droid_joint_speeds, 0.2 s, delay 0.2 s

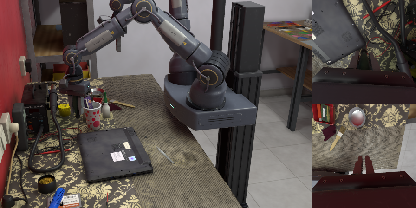R joints 0 3 -23 111 -20 60 -13, 341 -378 233, 0 0 -100, 0 -100 0, 8. L joints -35 62 -41 71 18 60 60, 577 90 125, 0 1 -100, 85 -52 -1, 26. Torso joints 497. Base. Camera 588 1452 747, -22 -89 -41, -97 23 1

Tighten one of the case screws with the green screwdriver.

[0.00, 0.00, 0.00, -0.01, 0.00, 0.00, 0.00, 0.92, 0.22, -0.13, 0.45, -0.01, -0.48, -0.06, -1.62, 1.00, -0.001, 0.000, 0.000, 0.00]
